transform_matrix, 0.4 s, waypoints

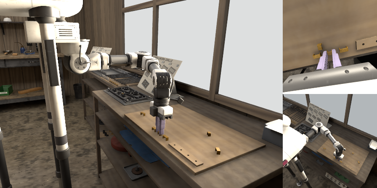R 499 -340 34, 0 0 -100, -4 -100 0, 16. Base. Camera 34 -1001 434, 47 84 -28, 87 -49 1
matrix: 0.999 -0.044 -0.002 0.499 -0.044 -0.999 0.000 -0.340 -0.002 0.000 -1.000 0.034; gripper: 0.016
base: 0.000 0.000 0.000

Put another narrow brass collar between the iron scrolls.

matrix: 0.999 -0.044 -0.002 0.501 -0.044 -0.999 0.000 -0.333 -0.002 0.000 -1.000 0.062; gripper: 0.000
